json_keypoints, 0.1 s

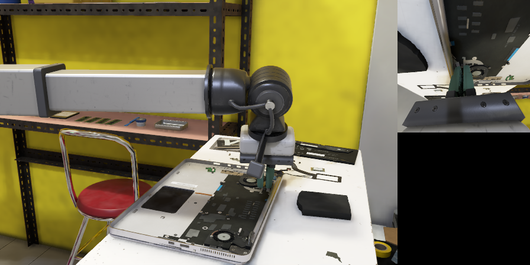R 416 954 28, -24 14 -96, -48 -88 -1, 5. Camera 1028 590 324, -90 33 -28, 35 94 1
{"arm": {"points": [445.3, 936.9, 143.0, 421.9, 964.7, 28.0, 410.1, 943.2, 27.8]}}

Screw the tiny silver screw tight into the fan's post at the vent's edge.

{"arm": {"points": [442.9, 933.4, 142.3, 426.8, 966.3, 27.2, 409.0, 945.1, 27.0]}}
